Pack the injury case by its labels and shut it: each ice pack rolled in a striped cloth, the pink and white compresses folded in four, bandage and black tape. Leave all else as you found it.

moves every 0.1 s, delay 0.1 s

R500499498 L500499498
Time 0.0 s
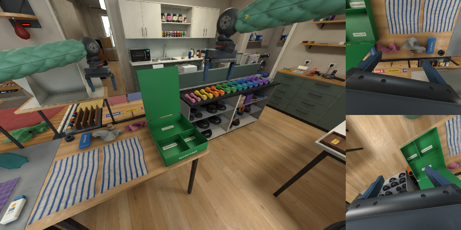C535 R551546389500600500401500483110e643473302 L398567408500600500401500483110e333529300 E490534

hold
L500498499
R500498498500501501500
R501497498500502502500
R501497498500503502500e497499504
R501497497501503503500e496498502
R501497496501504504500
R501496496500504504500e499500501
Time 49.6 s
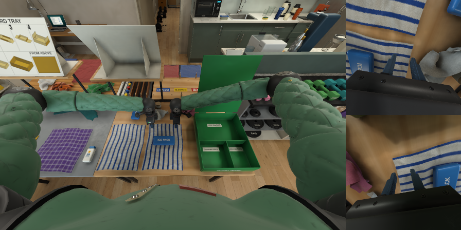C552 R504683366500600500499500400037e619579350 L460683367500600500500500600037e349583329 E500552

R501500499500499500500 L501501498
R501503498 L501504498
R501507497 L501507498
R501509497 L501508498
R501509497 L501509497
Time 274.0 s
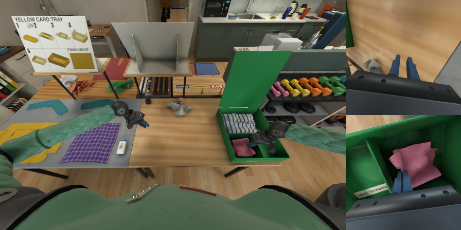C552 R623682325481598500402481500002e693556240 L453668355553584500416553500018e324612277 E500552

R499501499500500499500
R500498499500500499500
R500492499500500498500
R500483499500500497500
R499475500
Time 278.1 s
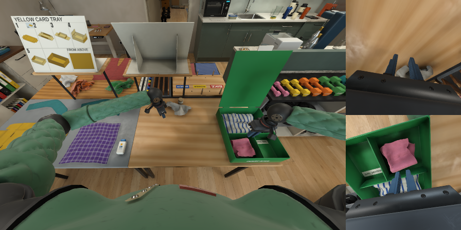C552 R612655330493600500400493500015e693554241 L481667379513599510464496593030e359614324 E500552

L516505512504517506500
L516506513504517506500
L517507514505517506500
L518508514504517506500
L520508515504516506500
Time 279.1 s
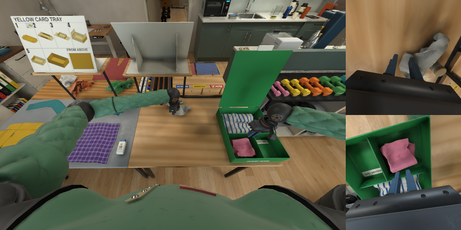C552 R612655330493600500400493500015e692554240 L499678394502599516512484598030e380613339 E500552

L504503503
hold
hold
hold
hold
hold
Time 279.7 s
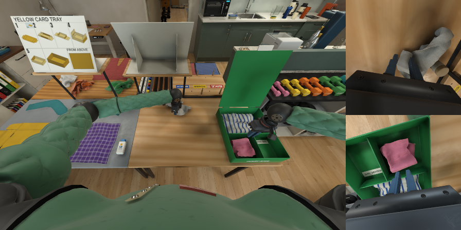C552 R612655330493600500400493500015e692554240 L502680396502599516512483598030e384614340 E500552

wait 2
L499501501498503500497
L500503502496505501497
L502506502494507501500
L502509502492509501500
L501511501493508501500
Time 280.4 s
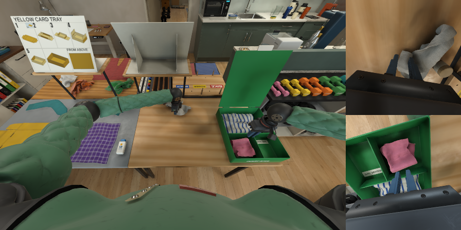C552 R612655330493600500400493500015e692554241 L502682397502599511518489598027e386614341 E500552

L500511499496504501500
L499511498e509502502
L499510499500501500500
L499507499
L499506499
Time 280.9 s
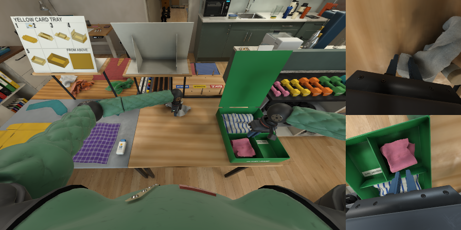C552 R612655330493600500400493500015e692554240 L503689397501600504526496596027e389615342 E500552

hold
hold
hold
L499501501500500500492
L500501503
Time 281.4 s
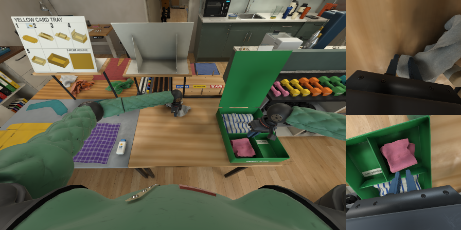C552 R612655330493600500400493500015e692554241 L503690398501600504526496596027e389615342 E500552

hold
L499501500
hold
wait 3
L499501501499500500490
L500501503
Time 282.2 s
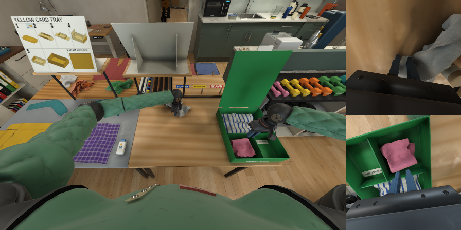C552 R612655330493600500400493500015e692554241 L503690399502600504527495596019e389615342 E500552

hold
hold
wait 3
L499502500500499500495
hold
L500502500
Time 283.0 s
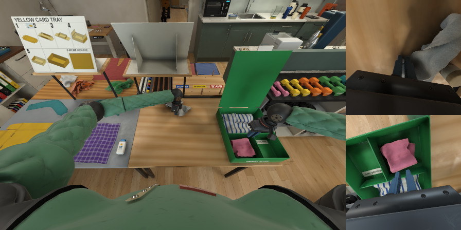C552 R612655330493600500400493500015e692554241 L503690400502600504526496596002e390615342 E500552

hold
hold
hold
L497496497501500500500
L495490494503499500500
L493483491506498499500
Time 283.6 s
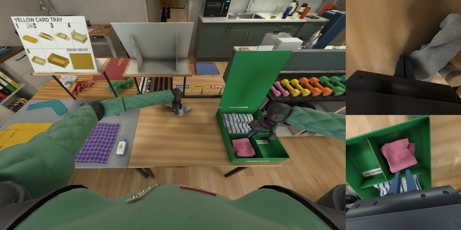C552 R612655330493600500400493500015e692554241 L503689400502600505526495597002e388614342 E500552

L490479487507498498500
L487480483507497497500
R499498498 L486485481506497497500
L486489480506497497500
L485490480506497497500
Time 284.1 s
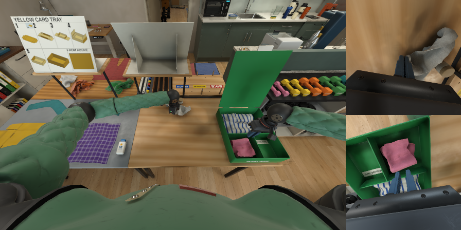C552 R612655330493600500400493500015e692554240 L498681393505599516521484596002e379613338 E500552

L484492479505498497500
L484493479505498498500
L484494479505498498500
L484495478505498497500e481499487
L484496477504498497500
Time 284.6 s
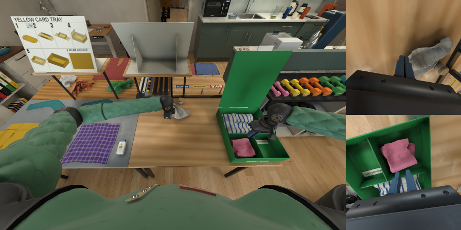C552 R612655330493600500400493500015e693554241 L490677381509596527515472595002e363613328 E500552

L484496478503498498500
L483498477503498498500
L484498477503498498500
L484498477503498498500
L484498477503498497500
